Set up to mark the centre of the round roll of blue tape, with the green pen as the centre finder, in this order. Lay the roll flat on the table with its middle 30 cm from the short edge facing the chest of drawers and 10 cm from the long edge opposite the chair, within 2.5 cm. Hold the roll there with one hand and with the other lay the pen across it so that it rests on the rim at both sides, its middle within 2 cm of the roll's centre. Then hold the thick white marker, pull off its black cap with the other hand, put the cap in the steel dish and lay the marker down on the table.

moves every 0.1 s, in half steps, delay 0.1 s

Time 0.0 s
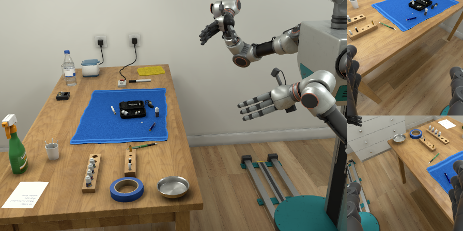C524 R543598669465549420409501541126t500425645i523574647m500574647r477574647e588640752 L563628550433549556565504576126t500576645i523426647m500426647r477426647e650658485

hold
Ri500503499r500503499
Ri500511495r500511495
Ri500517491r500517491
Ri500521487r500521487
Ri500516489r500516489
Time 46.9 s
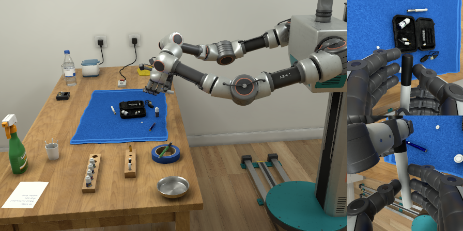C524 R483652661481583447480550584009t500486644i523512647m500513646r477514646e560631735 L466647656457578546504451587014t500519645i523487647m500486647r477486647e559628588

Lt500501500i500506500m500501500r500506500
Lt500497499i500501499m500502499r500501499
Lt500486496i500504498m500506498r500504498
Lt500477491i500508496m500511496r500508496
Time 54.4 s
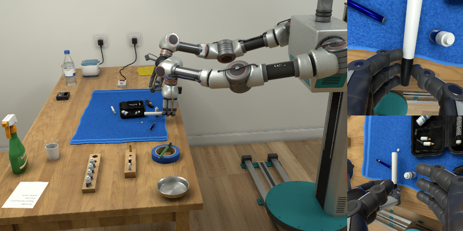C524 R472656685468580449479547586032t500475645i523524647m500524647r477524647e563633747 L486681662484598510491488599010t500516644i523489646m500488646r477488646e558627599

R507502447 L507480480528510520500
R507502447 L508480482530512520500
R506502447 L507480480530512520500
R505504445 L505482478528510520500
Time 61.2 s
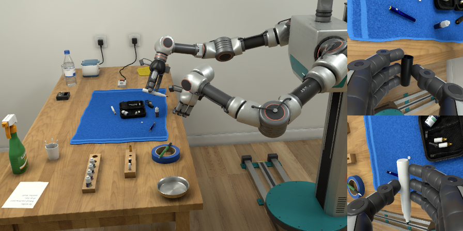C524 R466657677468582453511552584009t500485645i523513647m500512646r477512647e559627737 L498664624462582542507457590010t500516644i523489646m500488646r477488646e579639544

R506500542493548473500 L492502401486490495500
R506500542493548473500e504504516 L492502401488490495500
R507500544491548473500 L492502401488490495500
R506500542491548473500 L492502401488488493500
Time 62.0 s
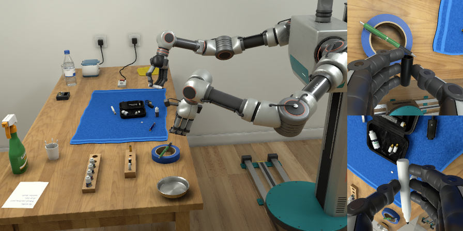C524 R469657696470589465582543539009t500485645i523513647m500512646r477512647e561627747 L494665578463591520490474596010t500516644i523489646m500488646r477488646e588630529

R506500542493552481500 L492502401488488495500
R506500542493552481500 L492502401486490495500
R507500544493552481500 L492502401486490495500
R506500542493552481500 L492502401488488495500
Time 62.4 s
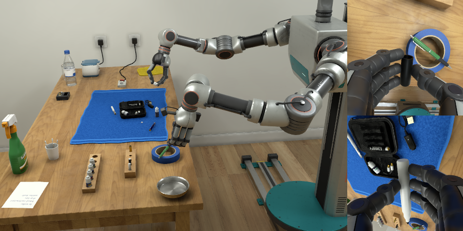C524 R471657706471592473595531500009t500485645i523513647m500512646r477512647e562628751 L492665556466594509481484597010t500516644i523489646m500488646r477488646e590626526

R506500542493552481500e504500509 L492502401488488495500
R506500542493552481500e504500507 L492502401486490495500
R506500542492552485500 L492500401486490495500
R507500544493554489500 L493502405486488495500
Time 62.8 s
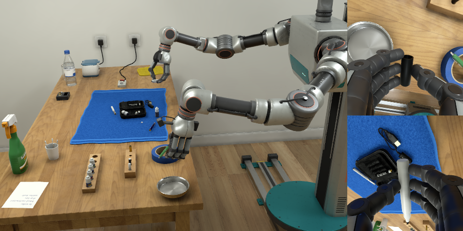C524 R472657715473594478590517460009t500485645i523513647m500512646r477512647e563628754 L490666533470595498472493596010t500516644i523489646m500488646r477488646e590621524

R509502543495554489500 L493502419489490497500
R508500541495554489500 L495502437491494498500
R506500542494554491500 L496500466494496499500
R506500542494554491500i500486494m500487494
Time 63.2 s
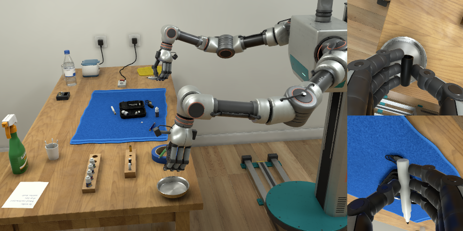C524 R474657725472595486566508426009t500485645i523513647m500512646r477512647e565629759 L489666519472596491467500594010t500516644i523489646m500488646r477488646e588619525

R506500542493554489500
R506500542495554489500 L500500500
R505500536496546493500
R504500526497534495500
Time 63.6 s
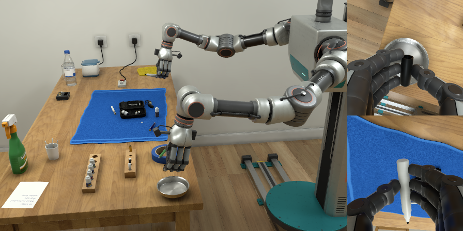C524 R475657734474596492532501405009t500485645i523512646m500512646r477512647e566628761 L489666519472595490467500594010t500516644i523489646m500488646r477488646e588619525

R501500514499518496500
hold
R500500500500500500500 L500500500
hold
L500506502
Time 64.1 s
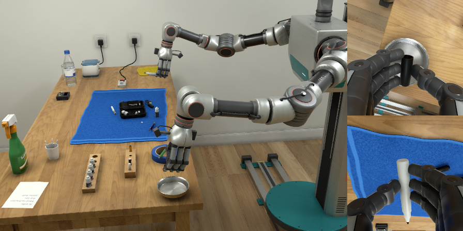C524 R475657736475597493525500403009t500485645i523512646m500512646r477512647e566628762 L489666519472595490467500594010t500516644i523489646m500488646r477488646e588619525

L499536506
L499566513500500498500
R500500498 L498562509
L499544504
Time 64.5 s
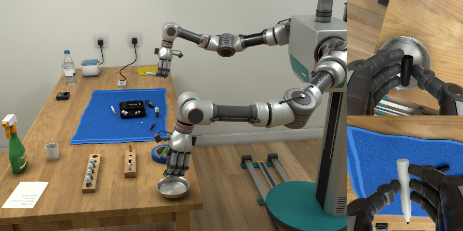C524 R475657736475597493525500403009t500485645i523512646m500512646r477512647e566628762 L489676521473596490467501594010t500516644i523489646m500488646r477488646e588623527

L500536502
L502534500
L500520500
hold
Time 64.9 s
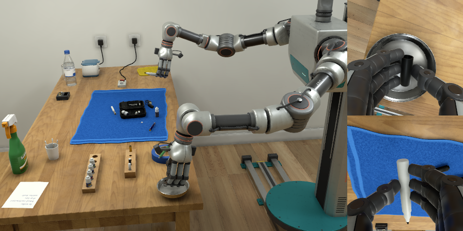C524 R476657736475597493525500403009t500485645i523512646m500512646r477512647e566628762 L489683521473596490467501594010t500516644i523489646m500488646r477488646e588626527

hold
hold
Lt500483493i500511496m500511496r500509497
Lt500494498i500504499m500504499r500503499
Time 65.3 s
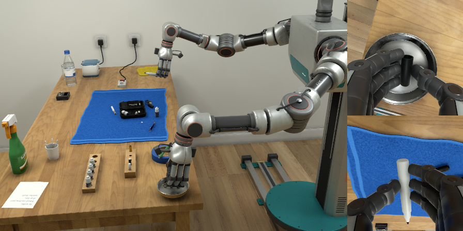C524 R476657736475597493525500403009t500485645i523512646m500512646r477512647e566628762 L489683521473596490467501594011t500516644i523489646m500488646r477488646e588626527

Lt500501500i500499500m500499500r500499500
Lt500501500i500499500m500499500
Lt500501500i500498500m500498500r500498500
Lt500502500i500498500m500498500r500498500
Lt500505500i500494500m500494500r500494500
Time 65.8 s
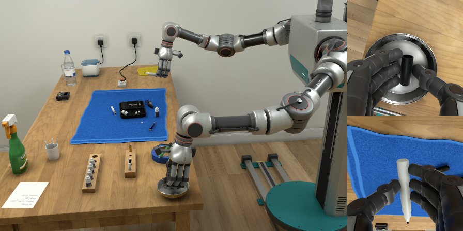C524 R476657736475597493525500403009t500485645i523512646m500512646r477512647e566628762 L489683521473596490467501594015t500519644i523487647m500486647r477486646e588626527

Lt500506500i500492500m500494500r500494500
Lt500503500i500494500
Lm500497500
Lt500499500
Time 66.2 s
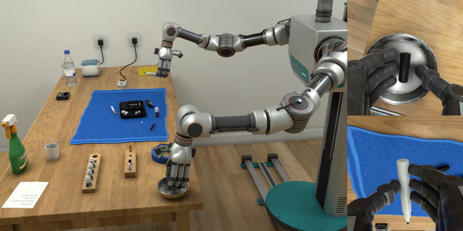C524 R476657736475597493525500403009t500485645i523512646m500512646r477512647e566628762 L489683521473596490467501594025t500523644i523480647m500480647r477480646e588626527

Lr500499500
hold
hold
R514502523500506498500 L500482500
R531504550499512496500 L500460500
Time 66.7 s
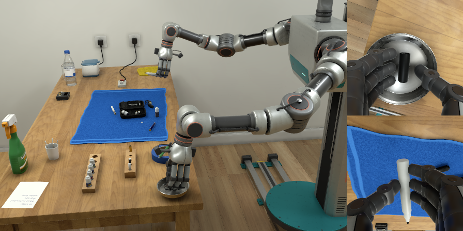C524 R477657738476597494523500403009t500485645i523512646m500512646r477512647e567628763 L489682521473596490467500594026t500523644i523479647m500479647r477479647e588625527

R543506574499514496500 L504442507
R550508587499518494500 L506434517e504486493
R555508589498520492500e546504569 L514444542500504502500
R555508589500520492500e548496569 L523462570501510504500
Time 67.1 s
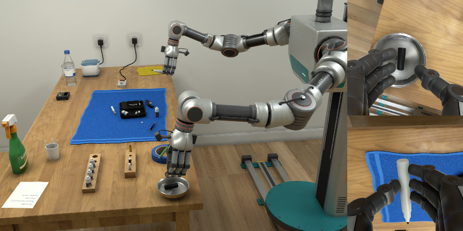C524 R488659756479598496510498400009t500485645i523512646m500512646r477512647e576631777 L491669526472595490468500595026t500522644i523479647m500479647r477479647e590622525

R555508591500520492500 L527474586501512504500
R553508592498520492500 L531482591501512504500
R553508592498520492500t500523489r500486495 L531486593501512504500
R553508590501520494500 L531486593500512502500
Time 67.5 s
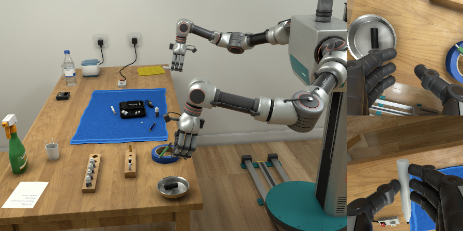C524 R500661776484599498494497400009t500485645i523512646m500512646r477512647e587631790 L497664546467594492477500597026t500522644i523479647m500479647r477479647e594623522

R553508590501520494500 L531486593500512502500
R555508589498520492500 L531486593501512504500
R555508591498520492500 L531486593501512504500
R553508590500520492500 L530486596501512504500
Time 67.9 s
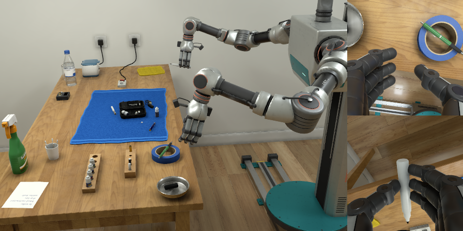C524 R513663797488599500478497402009t500485645i523512646m500512646r477512647e599630800 L505660566463593495486499599026t500522644i523479647m500479647r477479647e593624523

R553508590501520494500 L530486596500512502500
R553508590501520494500 L529486594500512502500
R553508592500520492500 L531486591501512504500
R553508592500520492500e536490520 L530486589501510504500
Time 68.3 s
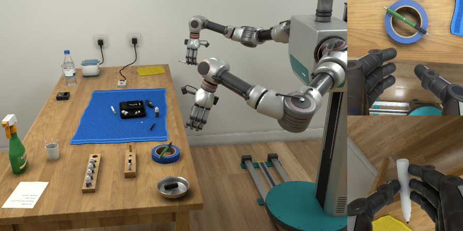C524 R525664817494600501463498407009t500485645i523512646m500512646r477512647e609626807 L512657587459591498495499600026t500522644i523479647m500479647r477479647e588625527

R555508589501520494500 L525486576499508502500
R555508589501520494500 L518490557499508502500
R553506590501520494500 L510496531
R552506586501518494500
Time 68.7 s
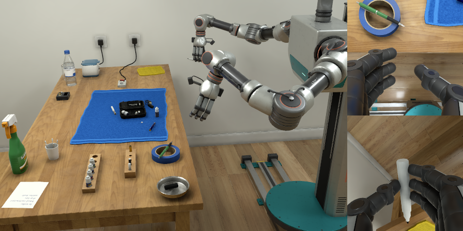C524 R538666837499600500449500414009t500485645i523512646m500512646r477512647e616623811 L516655600457590500500500600026t500522644i523479647m500479647r477479647e583625532

R545506573501516494500 L500500500
R534504555501512496500
R518502531501506498500
R504500509
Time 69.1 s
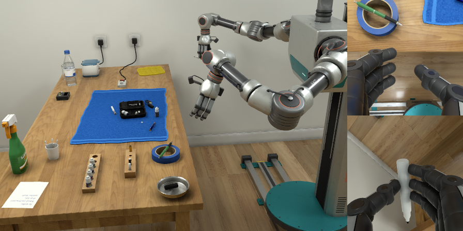C524 R546667850502600500441501419009t500485645i523512646m500512646r477512647e618620812 L516655600458591500500500600026t500522644i523479647m500479647r477479647e583625532

hold
hold
R500500500
hold
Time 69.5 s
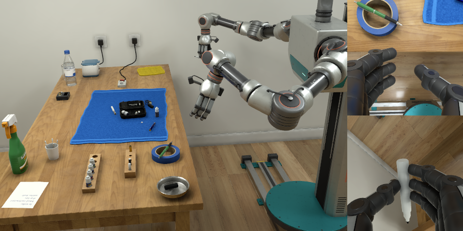C524 R545667850502600501441502419009t500485645i523512646m500512646r477512647e618620812 L516655600458591500500500600026t500522644i523479647m500479647r477479647e583625532

B500495506
B501487518
B502478530
B501470541
B501462551
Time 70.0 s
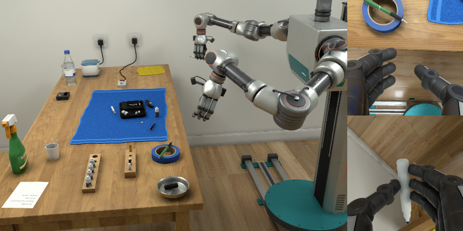C524 R532667848502600501447502415009t500485645i523512646m500512646r477512647e604620816 L520655597458591497493500600026t500522644i523479647m500479647r477479647e594625535

B500456559
B497450566
B494446571
B491444574
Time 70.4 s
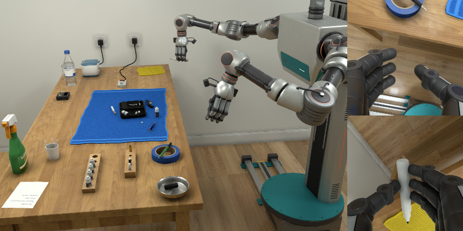C524 R499667840502600501464502407009t500485645i523512646m500512646r477512647e574620823 L534655591459591489474500597026t500522644i523479647m500479647r477479647e621625545

B489445574
B485447573
B482451569
B482455564
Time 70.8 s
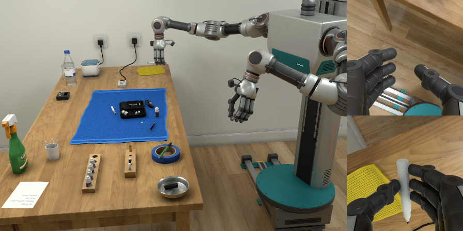C524 R466668824502600502487502401009t500485645i523512646m500512646r477512647e545620824 L558655590463591480453500588026t500522644i523479647m500479647r477479647e653626564

B483461557
B484469548
B486477538
B490484527
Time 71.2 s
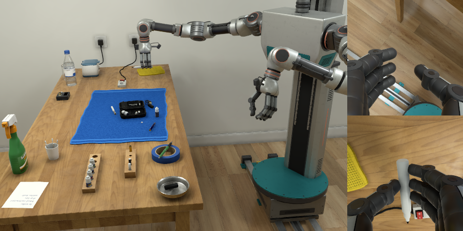C524 R449668808502600502503502400009t500485645i523512646m500512646r477512647e528620821 L578655592467591474439500579026t500522644i523479647m500479647r477479647e675626581

B494492514
hold
hold
hold
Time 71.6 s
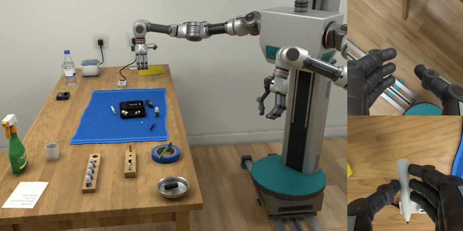C524 R446667803501600502507502400009t500485645i523512646m500512646r477512647e526620820 L584655593467591473436500577026t500522644i523479647m500479647r477479647e678625583

hold
hold
hold
hold
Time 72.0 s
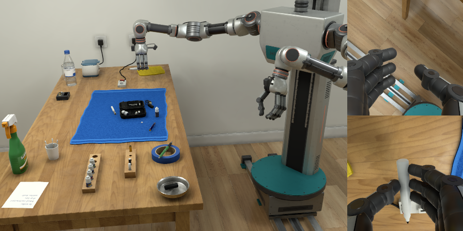C524 R446667803501600502507502400009t500485645i523512646m500512646r477512647e526620820 L584655593468591473436500577026t500522644i523479647m500479647r477479647e678625583

hold
R500538508
R502576516500502500500
R502582516
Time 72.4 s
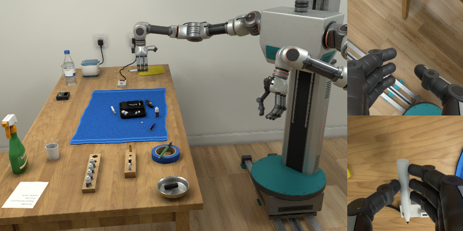C524 R447676805502600502506502400009t500485645i523512646m500512646r477512647e527623821 L584655593467591473436500577026t500522644i523479647m500479647r477479647e678625583

R501570512
R501552506
R500536502
R500518500500500500500
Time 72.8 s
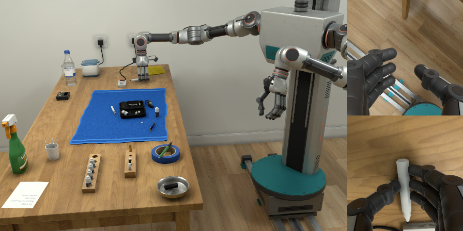C524 R447688807502600502506502400009t500485645i523512646m500512646r477512647e528627820 L584655593467591473436500577026t500522644i523479647m500479647r477479647e678625584

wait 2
Rt500512495i500493497m500493497r500493497
Rt500499500i500499500m500499500r500499500
Ri500501500m500501500r500501500
Rt500499500i500502500m500502500r500502500
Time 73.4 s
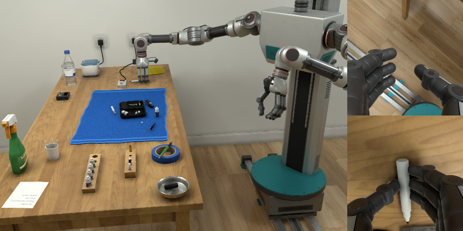C524 R447688807502600502506502400012t500483645i523513646m500513646r477512647e528627820 L584655593468591473436500577026t500522644i523479647m500479647r477479647e678625583

Rt500499500i500503500m500503500r500503500
Rt500498500i500503500m500503500r500503500
Rt500494499i500506500m500506500r500510500
Rt500495499r500510499
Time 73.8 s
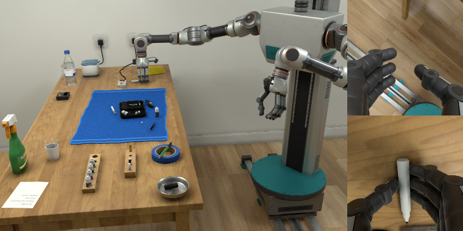C524 R447688807502600502506502400017t500481645i523516647m500516646r477515647e528627820 L584655593468591473436500577026t500522644i523479647m500479647r477479647e678625583

Rt500497500i500504500m500504500r500509499
Rt500499500r500503500
Rr500499500
Rm500501500
